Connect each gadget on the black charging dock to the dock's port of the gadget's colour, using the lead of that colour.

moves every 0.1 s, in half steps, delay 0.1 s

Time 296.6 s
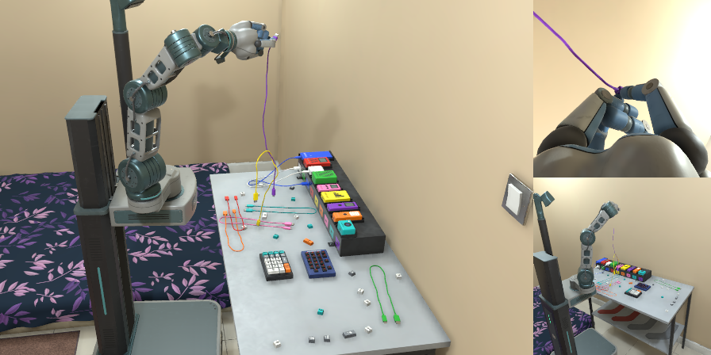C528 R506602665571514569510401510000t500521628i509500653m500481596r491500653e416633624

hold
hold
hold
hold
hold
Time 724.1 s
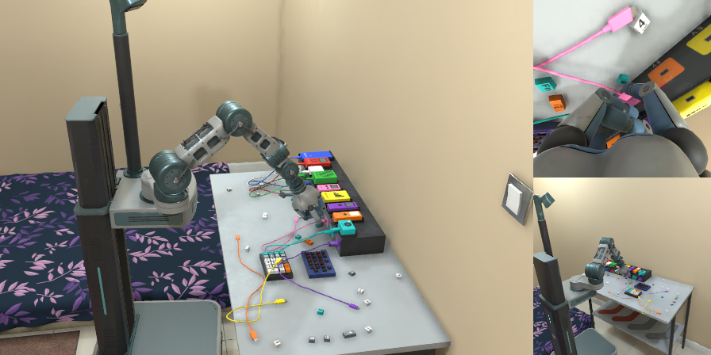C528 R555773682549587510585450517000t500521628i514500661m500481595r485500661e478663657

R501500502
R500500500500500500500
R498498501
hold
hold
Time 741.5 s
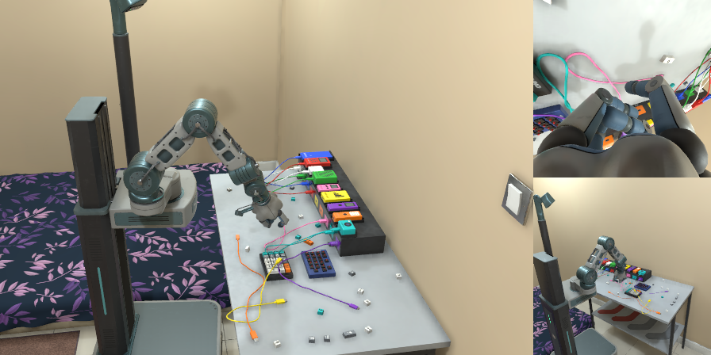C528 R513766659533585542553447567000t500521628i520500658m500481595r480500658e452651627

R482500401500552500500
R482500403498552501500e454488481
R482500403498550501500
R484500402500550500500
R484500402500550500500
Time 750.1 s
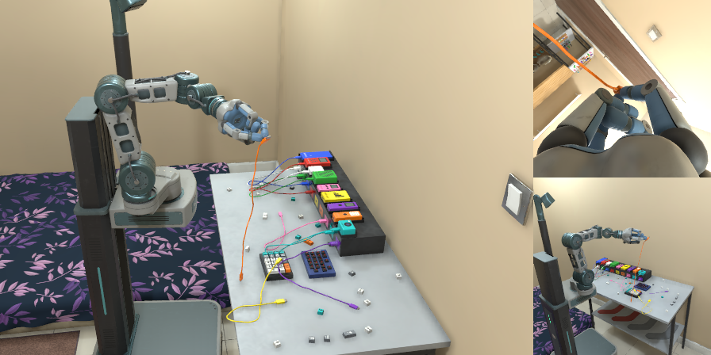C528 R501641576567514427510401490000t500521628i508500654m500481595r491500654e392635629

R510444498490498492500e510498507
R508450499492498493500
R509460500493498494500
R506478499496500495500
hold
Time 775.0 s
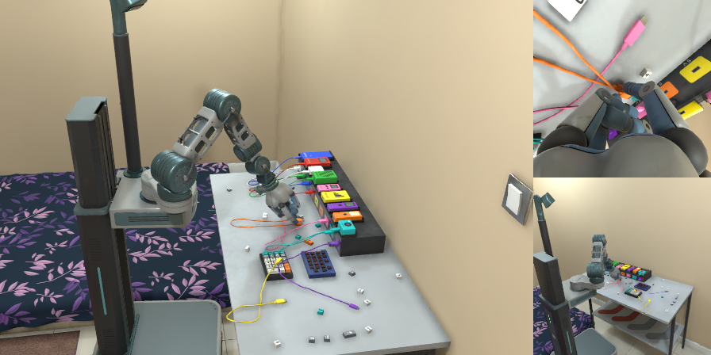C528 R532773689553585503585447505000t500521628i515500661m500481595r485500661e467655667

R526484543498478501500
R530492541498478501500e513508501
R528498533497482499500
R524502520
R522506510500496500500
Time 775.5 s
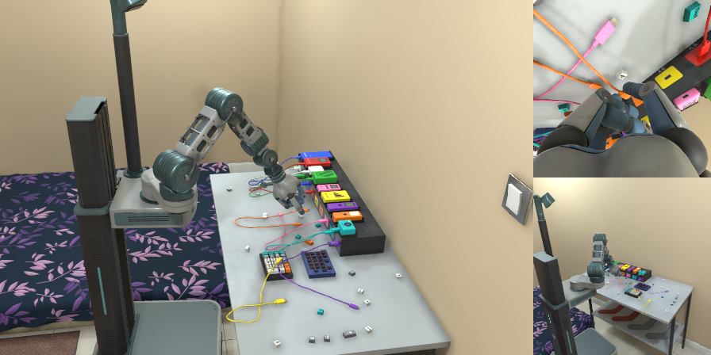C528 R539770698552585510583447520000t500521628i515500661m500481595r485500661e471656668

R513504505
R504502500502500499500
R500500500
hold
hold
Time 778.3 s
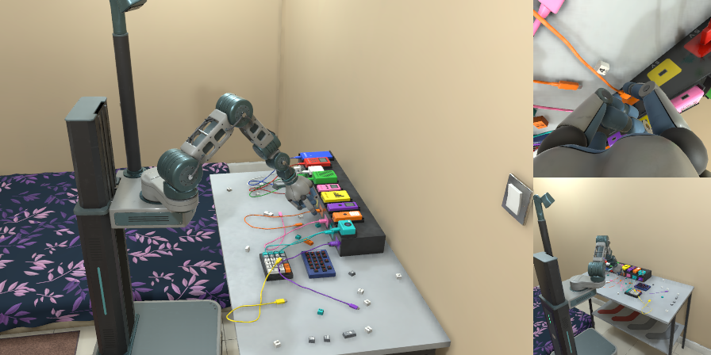C528 R550772700549587510584450519000t500521628i515500661m500481595r486500661e479660669

hold
R503504501502500490500
R500508500504500479500
R502506499503500481500
hold
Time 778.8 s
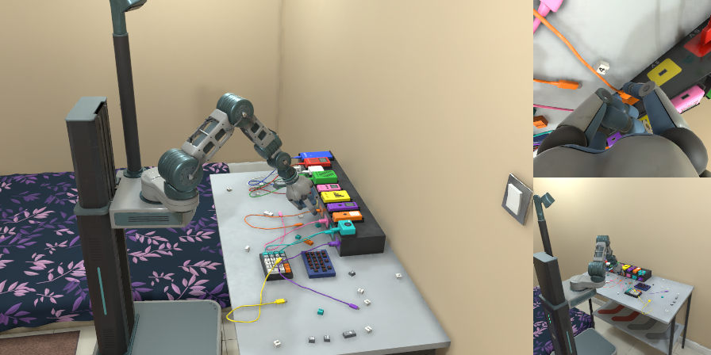C528 R550772700554583511581445519000t500521628i515500661m500481595r486500661e478661670

R504500500501500497500
hold
hold
R507496501499500507500
R509492500498500514500
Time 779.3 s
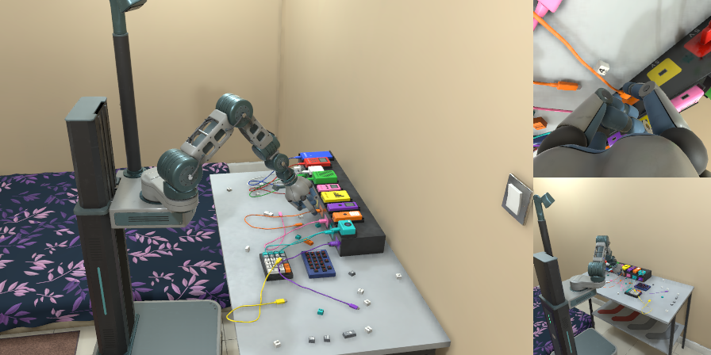C528 R550772700553584511582446519000t500521628i515500661m500481595r486500661e478661670

R509492500
hold
R506502499501502493500
R506504499503502488500
R506502499501500488500
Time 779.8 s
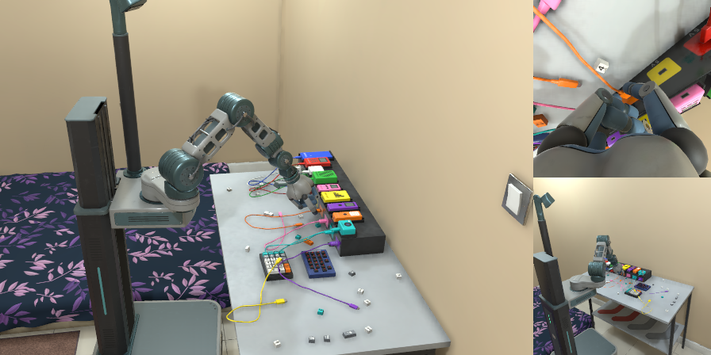C528 R550772700553584511582446519000t500521628i515500661m500481595r486500661e478661670

R507500501500500496500
R509498500501500502500
R512496501500500504500
hold
hold
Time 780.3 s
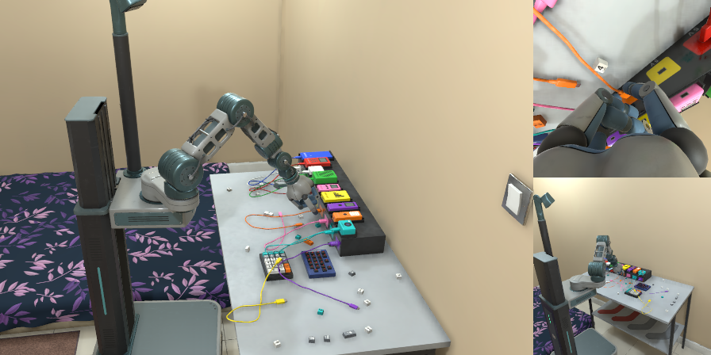C528 R551772700552585511583447519000t500521628i515500661m500481595r486500661e479661669

R507498501500500500500
hold
hold
R504498500
R502500499
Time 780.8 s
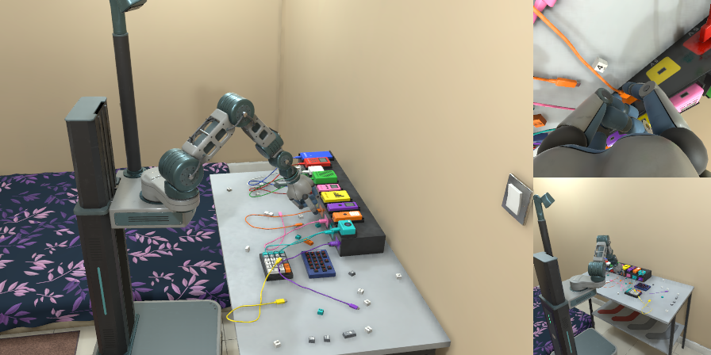C528 R551772700551585511583448519000t500521628i515500661m500481595r486500661e479660669

hold
hold
hold
Ri504500500r496500500
Ri506500501r494500501
Ri507500501r493500501
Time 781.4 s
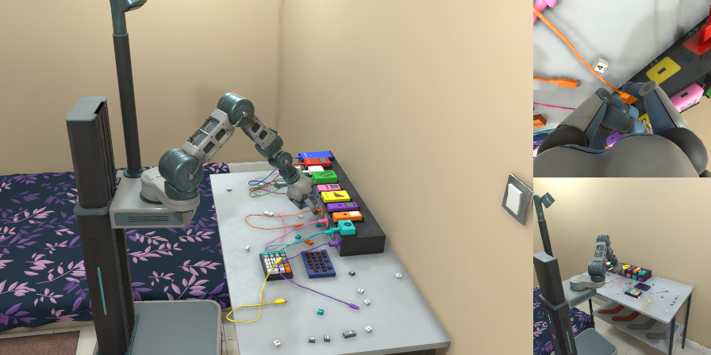C528 R551772700552585511583447519000t500521628i518500661m500481595r483500661e479660669

hold
Ri501500499r499500499
Ri499500498r500500498
Ri500500498r500500498
Ri500500498r500500498
Ri499500498r500500498
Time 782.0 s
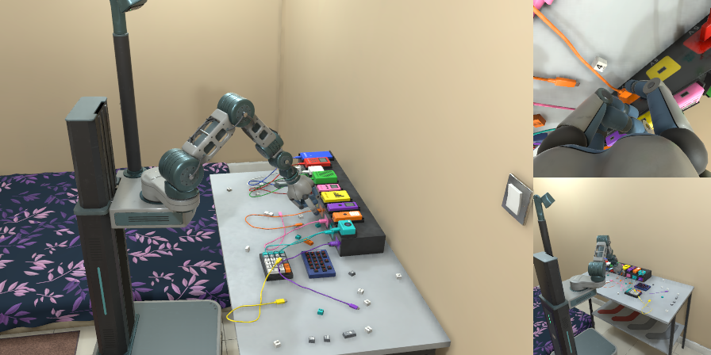C528 R551772700552585511583447519000t500521628i521500660m500481595r480500660e479661669

Ri499500498
hold
Rr500500499
hold
R493502499500504500500
R488504499500506500500
R488504499
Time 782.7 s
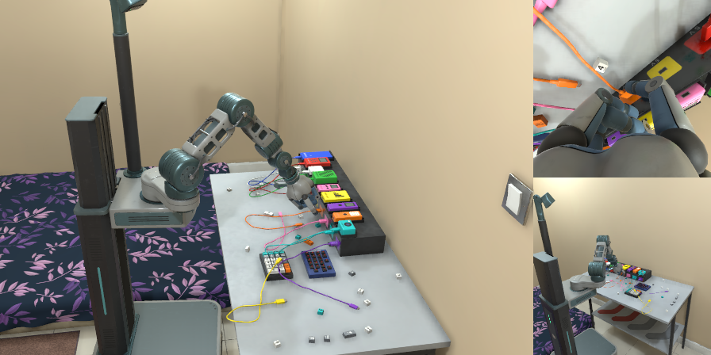C528 R550772700552585510583447517000t500521628i520500658m500481595r480500658e478660670

R493504499503504501500
R496504500
hold
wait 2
Ri491500500r508500500
hold
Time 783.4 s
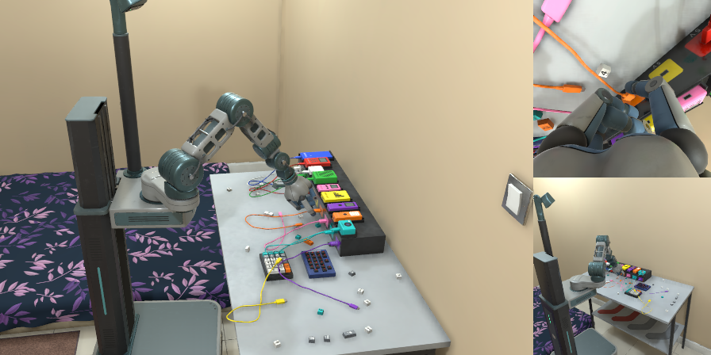C528 R549773700552585510584447515000t500521628i520500658m500481595r480500658e478661670

Rr509500500
Ri495500500r506500500
hold
hold
Ri497500498r503500499
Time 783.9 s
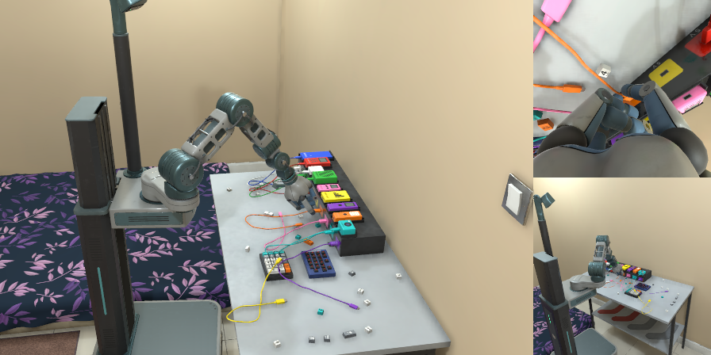C528 R549773700552585510584447515000t500521628i511500658m500481595r489500658e478660670

Ri495500497r504500498
Ri494500496r506500497
Ri493500496r506500497
Ri492500496r507500497
Ri491500496r507500496
hold
R503502501500502500500
R505502502500504500500e499508503
R508502503
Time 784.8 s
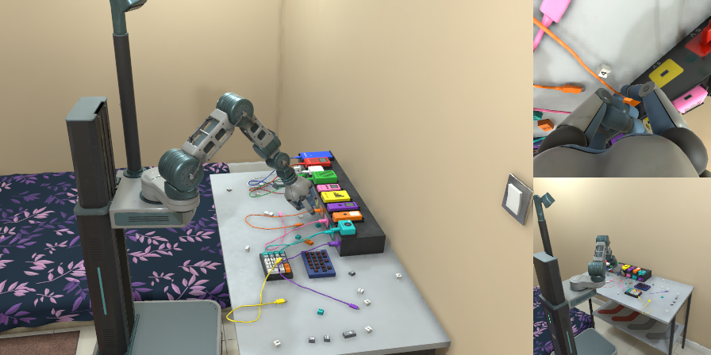C528 R549773700552585509584448514000t500521628i510500658m500481595r489500658e478661671

R511500504
R514498502
R517498503i500500499r502500500
R517498503r503500500
R519498503r504500499
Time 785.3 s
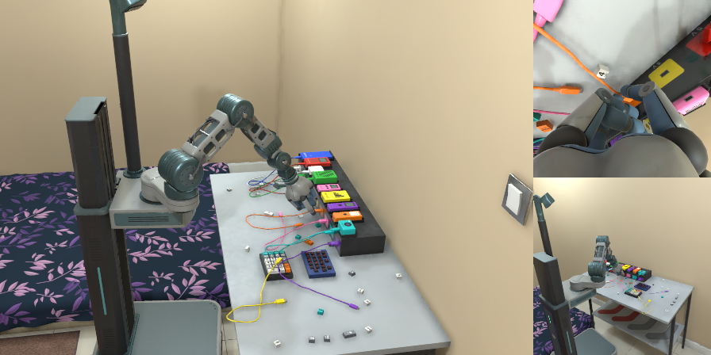C528 R550774701551586509584448514000t500521628i510500657m500481595r490500658e479662671

R519498503i499500500r505500499
R518498505i497500500r505500498
Ri495500500
R518498505
hold
R510498502
R503498501
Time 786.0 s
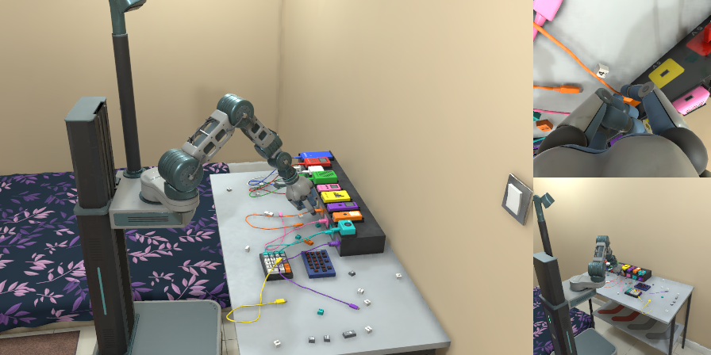C528 R550773701551586509584448514000t500521628i510500658m500481595r490500658e479662671

R503500501
R503500501499500498500i500500499r502500499
Ri500500498r503500498
Ri502500499r504500497
Ri509500500r491500500
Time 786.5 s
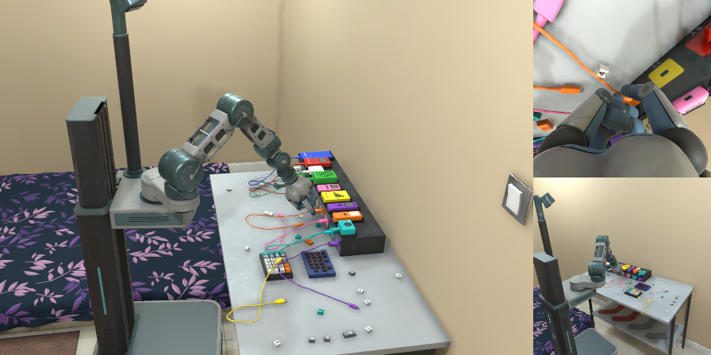C528 R550773700552585508584448514000t500521628i511500658m500481595r490500658e478662671

Rr491500500
Ri508500500
Ri507500501r492500501
Ri502500500r497500500
Rr499500500
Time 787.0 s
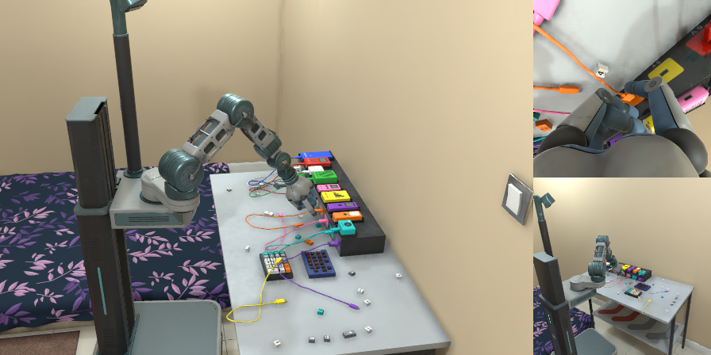C528 R550773701552585509584447514000t500521628i521500658m500481595r480500658e478662671

Ri499500499
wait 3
R495482498
R487466495
R478464486500496500500
R474474477500488500500
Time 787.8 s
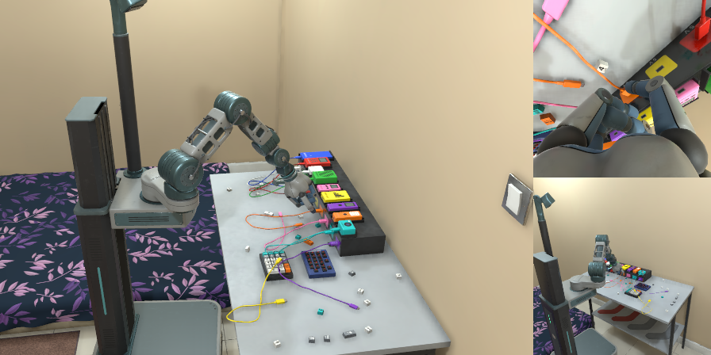C528 R547768699552585509583447515000t500521628i520500657m500481595r480500658e475657668

R466488463500480500500
R458500451500474500500
R460506450500474500500
R465506457500476500500
R474506466501480502500
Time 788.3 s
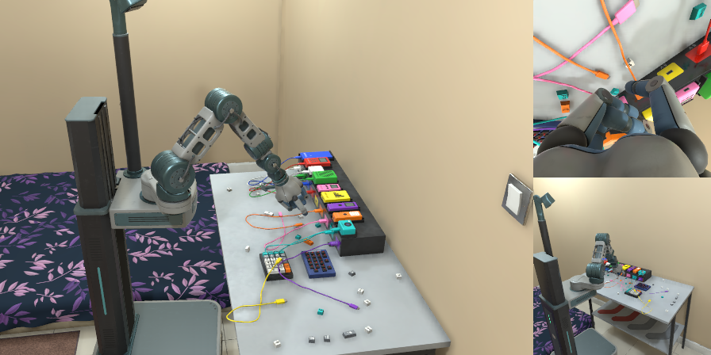C528 R538767690550585519579447531000t500521628i520500657m500481595r480500658e470653659

R480504476501486502500
R491502489
hold
R500500500500500500500
hold
hold
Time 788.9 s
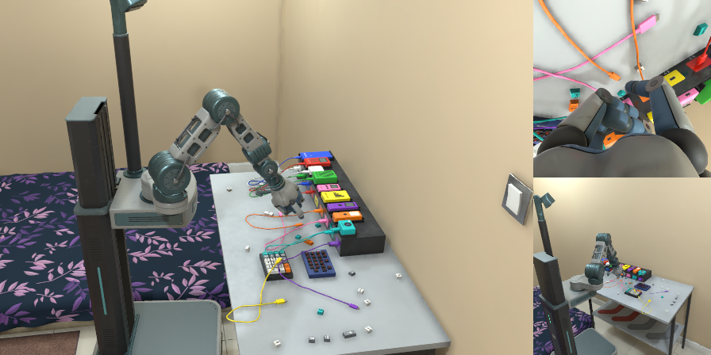C528 R535768686548585523576447537000t500521628i520500657m500481595r480500658e468652653

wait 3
R500520500500502500500e518508511
R500540500500504500500
R501542502500504500500
R500534500
R500524500
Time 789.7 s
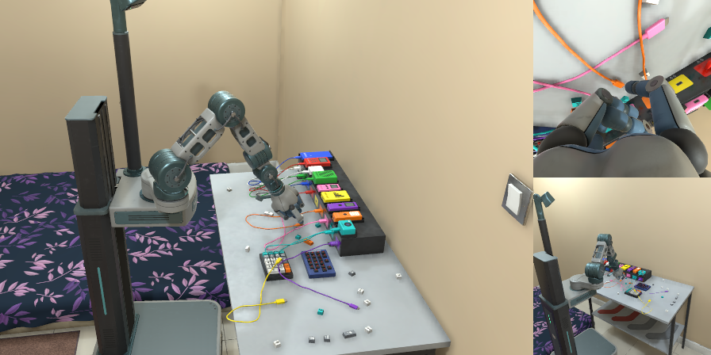C528 R535775686548585522577447535000t500521628i520500657m500481595r480500658e474656656

R500520500
R500510500
hold
hold
Ri485500494r516500493
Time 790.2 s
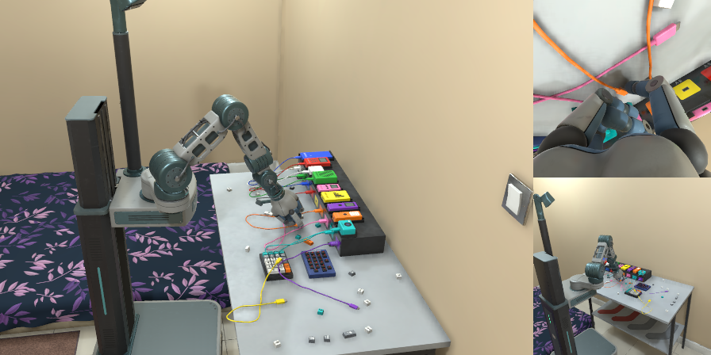C528 R535778686548585522577447535000t500521628i520500657m500481595r480500658e475658657

Ri481500491r519500491
Ri482500490r518500490
Ri483500489r517500489
Ri483500488r517500488
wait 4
R499482498
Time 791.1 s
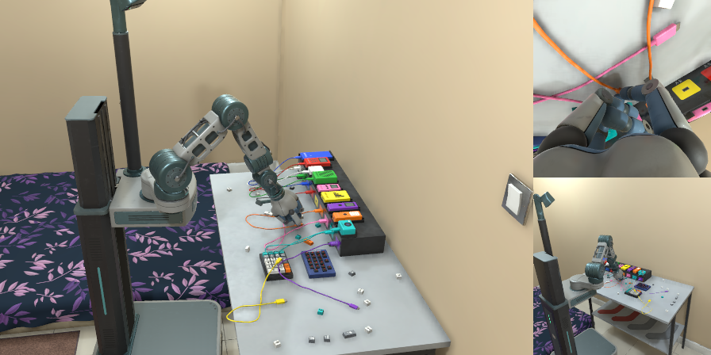C528 R535778686548585522577447535000t500521628i508500652m500481595r493500652e475658657

R500464496500502500500
R502454484500512500500
R504452470500524500500
R504458456500528500500
R505470443500528500500
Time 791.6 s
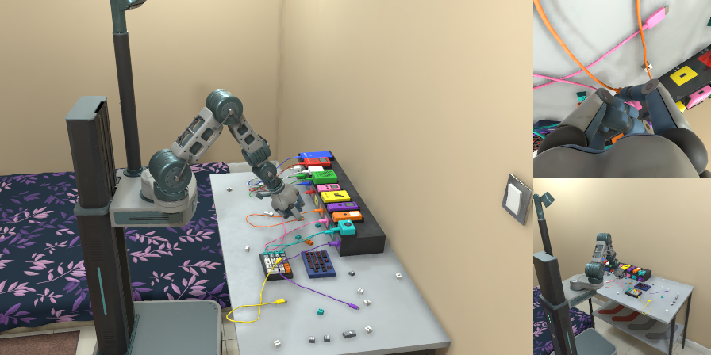C528 R535768681550585517581447526000t500521628i508500652m500481595r493500652e468650654

R504486432500526500500
R503498429500524500500
R503502429500522500500
R503504433500520500500e494504476
R500508456500514500500
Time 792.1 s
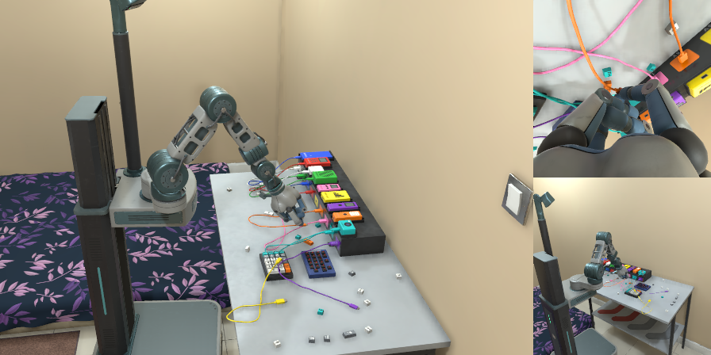C528 R536766663553585505584447507000t500521628i508500652m500481595r493500652e466649647

R496512482
R494514511
R490516526
R490514531498498501500
R493512527500496500500
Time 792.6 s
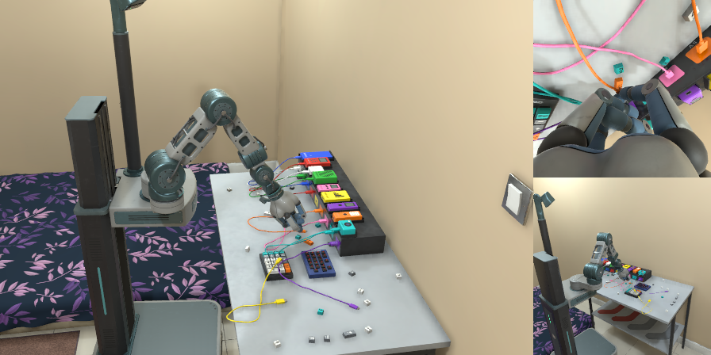C528 R535769662553585503585447504000t500521628i508500652m500481595r493500652e467651650

R497508517
hold
hold
hold
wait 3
R495492502498508501500
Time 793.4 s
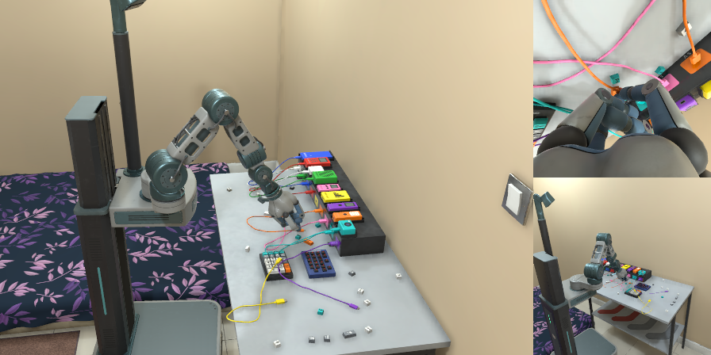C528 R534770665553585504585447505000t500521628i508500652m500481595r493500652e468652651

R491488504498516501500
R492498506
R497514503500504500500
R500522500
R500522500
